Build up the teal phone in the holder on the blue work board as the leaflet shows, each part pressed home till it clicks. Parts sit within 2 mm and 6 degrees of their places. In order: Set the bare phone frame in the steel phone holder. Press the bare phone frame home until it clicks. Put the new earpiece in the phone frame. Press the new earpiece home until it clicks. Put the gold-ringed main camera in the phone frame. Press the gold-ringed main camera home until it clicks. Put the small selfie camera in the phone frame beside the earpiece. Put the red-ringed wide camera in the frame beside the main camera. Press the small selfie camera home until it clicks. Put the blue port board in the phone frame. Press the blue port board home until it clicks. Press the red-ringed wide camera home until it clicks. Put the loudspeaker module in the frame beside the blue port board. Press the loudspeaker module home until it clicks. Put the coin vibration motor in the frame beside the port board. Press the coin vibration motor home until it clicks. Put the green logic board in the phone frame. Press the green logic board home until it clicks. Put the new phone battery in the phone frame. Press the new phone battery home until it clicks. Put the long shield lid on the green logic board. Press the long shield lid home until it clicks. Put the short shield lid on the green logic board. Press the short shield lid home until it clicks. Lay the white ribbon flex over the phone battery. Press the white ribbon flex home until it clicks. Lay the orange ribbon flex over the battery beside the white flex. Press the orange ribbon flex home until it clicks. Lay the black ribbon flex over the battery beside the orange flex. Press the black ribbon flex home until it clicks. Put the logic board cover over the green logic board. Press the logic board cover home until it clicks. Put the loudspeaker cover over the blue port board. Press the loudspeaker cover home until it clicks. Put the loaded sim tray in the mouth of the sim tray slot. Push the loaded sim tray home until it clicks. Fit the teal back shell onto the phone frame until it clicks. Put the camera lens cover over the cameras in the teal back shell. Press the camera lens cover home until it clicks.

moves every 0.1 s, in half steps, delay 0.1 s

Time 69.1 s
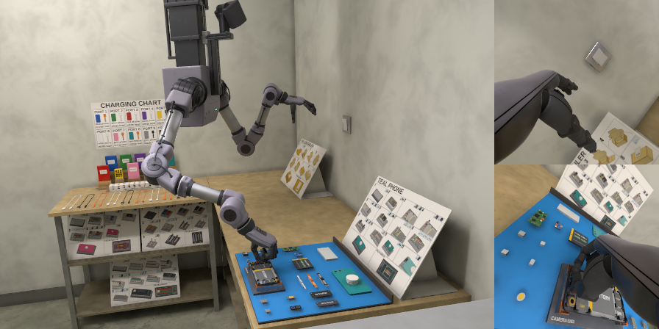C513 R510657559501600500600499498000t515540608i521550609m505543571r489541563l473538557e416578587 L571556761538591518408535517096t515512623i526395624m505394625r484394622l460398603e494591765

R496518500
R493520501
R493520501
hold
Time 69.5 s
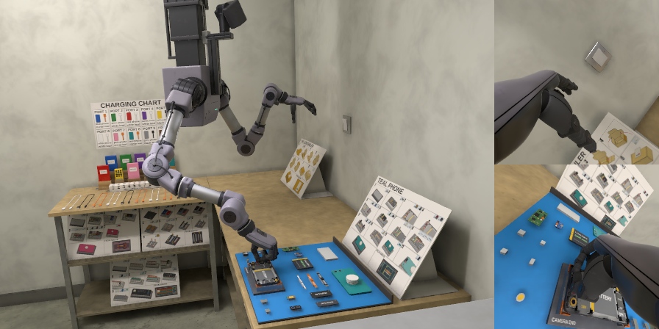C513 R510658559501600500600499498000t516539607i521549608m505543571r489541563l473538557e416578587 L571556761538591518408535517096t515512623i526395624m505394625r484394622l460398603e494591765

hold
R493508501
R493496501t500501501
R501484507t500497501i500504501r500499501
R514472512t500489502i501513501m500500502r500499502l500500502
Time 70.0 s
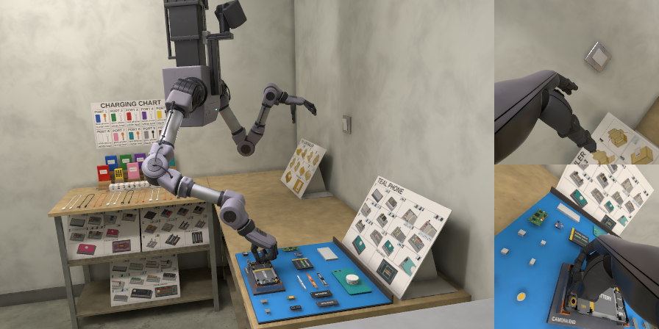C513 R509657559500600500600500498000t515539608i521550609m505543571r489541563l473538557e415578586 L571556762538591518408535517096t515512623i526395624m505394625r484394622l460398603e494591765

R535468521t500485500i502519500m500500503r500499502
R552472532500498500500t500487500r500500502l500500502
R569482547i501508500
R580490554500496500500
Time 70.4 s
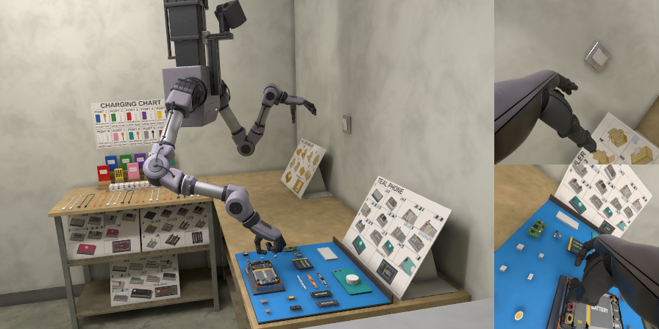C513 R517651564500600500600500499017t515524608i523568609m505543574r489540566l473538559e421583591 L571556761538591518408535517096t515512623i526395624m505394625r484394622l460398603e494591764

R583500555
R582508553500496500500
R570520546
R551526534
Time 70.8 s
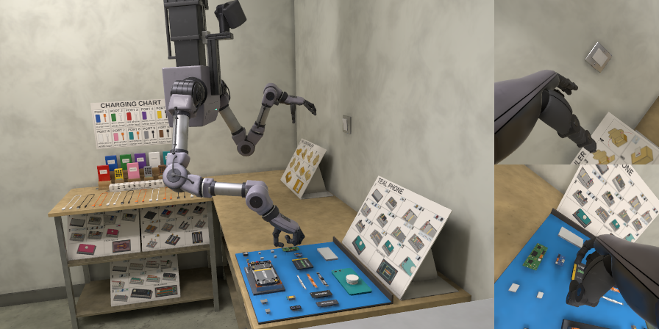C513 R535652576500600500600500501019t515523609i523570610m505543574r489540566l473538560e438592604 L571556762538591518408535517096t515512623i526395624m505394625r484394622l460398603e494591764

R529524520
R515520510
R506512502
R500506500
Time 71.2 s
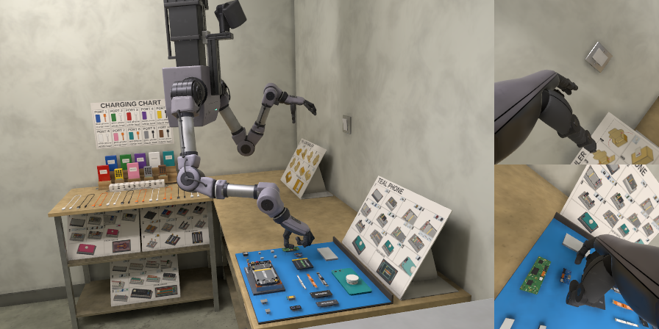C513 R541657580500600500600500501019t515523609i523570610m505543574r489540566l473538560e443594608 L571556762538591518408535517096t515512623i526395624m505394625r484394622l460398603e494591765

hold
R498502499
hold
hold
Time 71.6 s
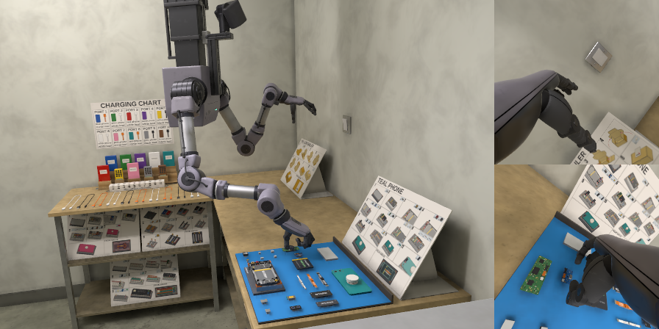C513 R541657579500600500600500501019t515523609i523570610m505543574r489540566l473538560e443594608 L571556762538591518408535517096t515512623i526395624m505394625r484394622l460398603e494591765

hold
R501512503
R502524505
R500528506
R500524504
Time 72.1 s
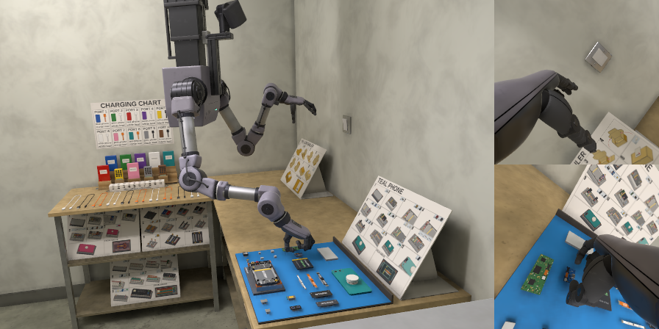C513 R541661580500600500600500501019t515523609i523570610m505543574r489540566l473538560e445595610 L571556762538591518408535517096t515512623i526395624m505394625r484394622l460398603e494591765

R499516502
R500508500
hold
R500502500
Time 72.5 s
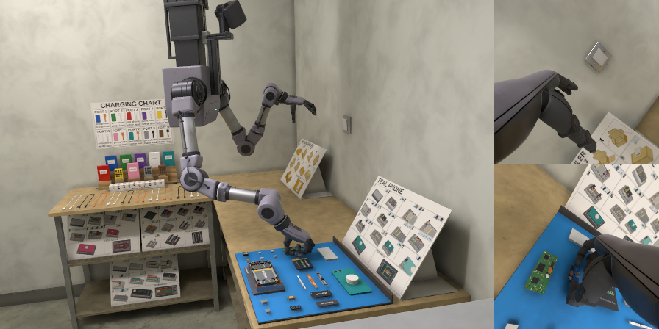C513 R541664580500600500600500501019t515523609i523570610m505543574r489540566l473538560e445595611 L571556762538591518408535517096t515512623i526395624m505394625r484394622l460398603e494591765

Rt500502500i500498500
Rt500505500i499495500
hold
Ri499495500
Rt500497500i500499500
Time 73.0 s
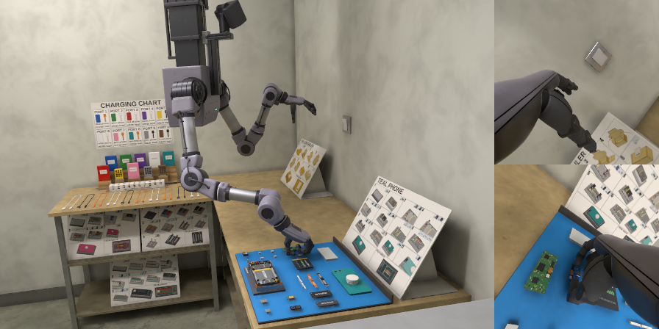C513 R541664580500600500600500501013t515527609i523566610m505543574r489540566l473538560e445595611 L571556762538591518408535517096t515512623i526395624m505394625r484394622l460398603e494591765

Rt501500499i500497499m500500499r500500499l500500499
R498500499i500498498m500500497r500500497l500500497
R499492497t501503499i500496499
R498484495t500504499m500500497r500500497l500500497
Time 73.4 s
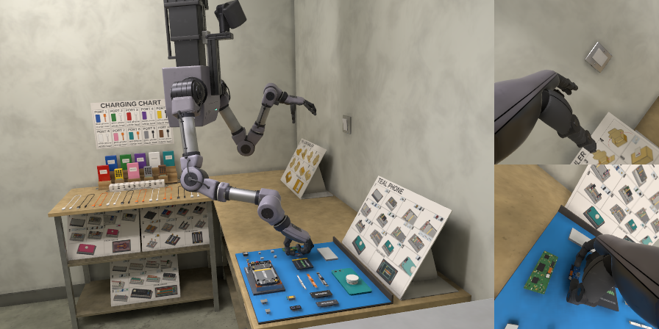C513 R541663580500600500600500501013t516525608i522564609m505543572r489540564l473538558e445595610 L571556762538591518408535517096t515512623i526395624m505394625r484394622l460398603e494591765

R494474489m500500497r500500497l500500498
R489468478m500500497r500500497l500501498
R479464461502500501500i500496498m500500497r500501498
R473464444r500501498l500501499
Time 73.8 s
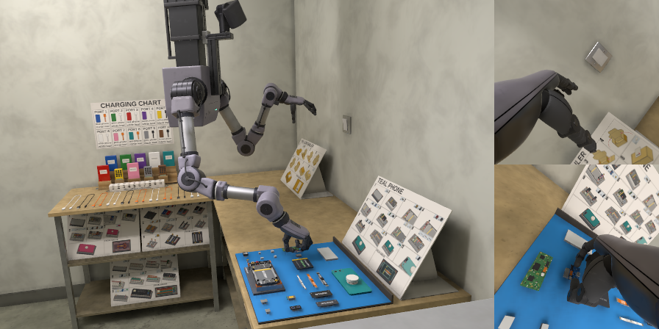C513 R539658577500600500600500501012t515526608i522563610m505543568r489540561l473538555e441593605 L571556762538591518408535517096t515512623i526395624m505394625r484394622l460398603e494591765

R463468427504502502500
R457474416t501503499i500497499m500501499l500500499
R451480407504502500500t500502500l500500499
R450486406504502500500t500501501i500499502m500500507r500499507l500499506
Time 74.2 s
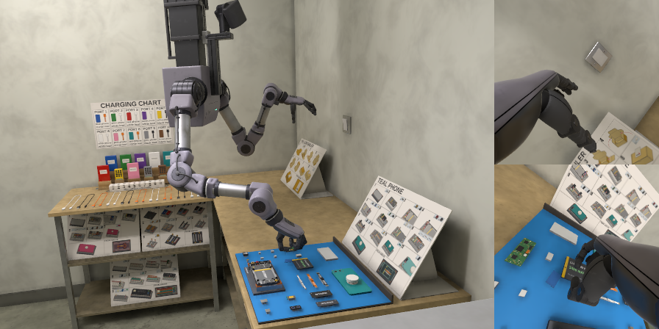C513 R531651561500600502600500500007t516530607i522559608m505544567r488541559l473539554e434584589 L571556762538591518408535517096t515512623i526395624m505394625r484394622l460398603e494591765

R448494404504502500500t500504501i500497502m500499508
R450500404504502500500t500505501i500497501
R461502421t500505500i500495500l500500501
R480502459t500504500i500495500
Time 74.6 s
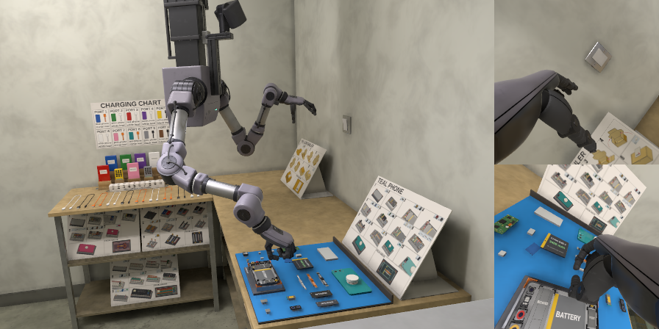C513 R520650541500600505600500499001t516534608i522556610m505543574r489540566l473538560e432573578 L571556761538591518408535517096t515512623i526395624m505394625r484394622l460398603e494591765

Rt500504500i500495500
hold
Rt500504500i500498500
Rt500502500i500501500
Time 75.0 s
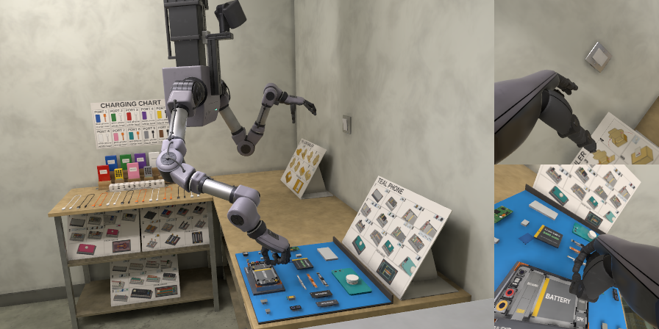C513 R518651538500600505600500499000t516538609i521551610m505543574r489540566l473538560e432573577 L571556762538591518408535517096t515512623i526395624m505394625r484394622l460398603e494591765

R502500505t500497500i501506500
R504498512t500494500i501509500
R508500523
R512502533498500499500
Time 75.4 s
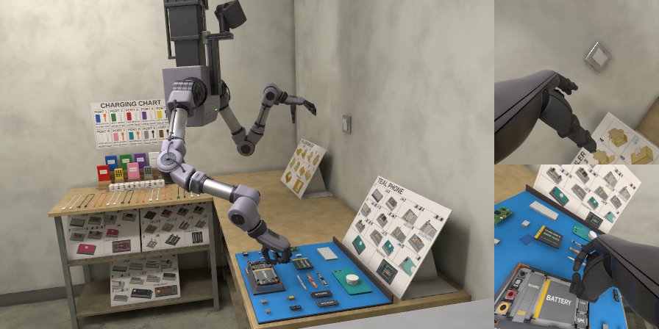C513 R519650540500600505600500498001t516535609i522558610m505543574r489540566l473538560e431574578 L571556762538591518408535517096t515512623i526395624m505394625r484394622l460398603e494591765

R516506545498498499500
R519508555497498501500
R523514565497498501500
R528518576496498500500
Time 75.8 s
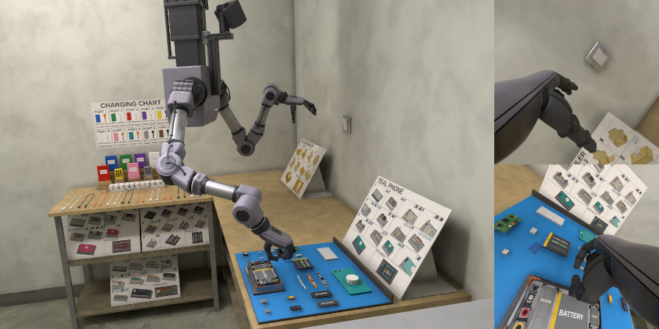C513 R523652550500600503600500499004t516533609i522560610m505543574r489540566l473538560e431580584 L571556761538591518408535517096t515512623i526395624m505394625r484394622l460398603e494591765

R527520578496498498500
R525522573496498498500
R523524561
R518524546
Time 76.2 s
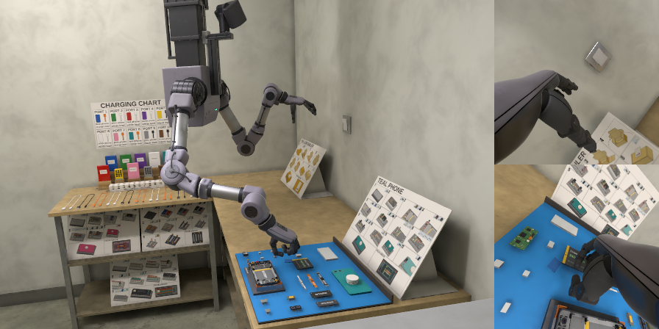C513 R528656566500600501600500501004t516533609i522560610m505543574r489540566l473538560e433588596 L571556762538591518408535517096t515512623i526395624m505394625r484394622l460398603e494591764

R510520528497500501500
R505516515
R503510508
R501506503
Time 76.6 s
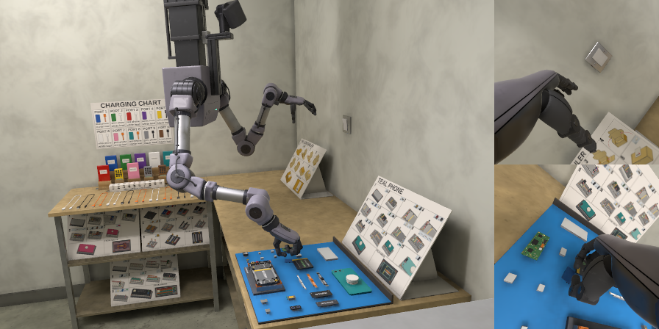C513 R530660571500600500600500501004t516533609i522560610m505543574r489540566l473538560e435591601 L571556762538591518408535517096t515512623i526395624m505394625r484394622l460398603e494591765

hold
hold
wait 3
R500508500
R503516499
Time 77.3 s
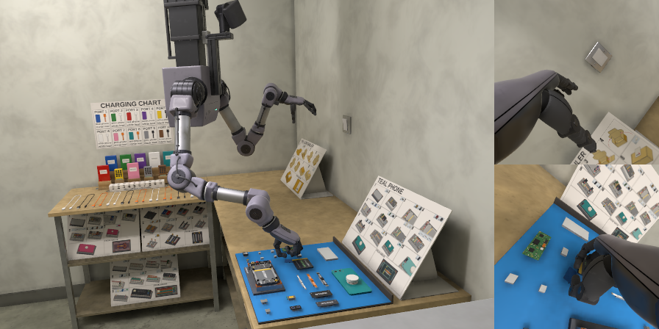C513 R530661571500600500600500501004t516533609i522560610m505543574r489540566l473538560e435591602 L571556762538591518408535517096t515512623i526395624m505394625r484394622l460398603e494591765

R502518501
R502514501
R500510500
R500506500
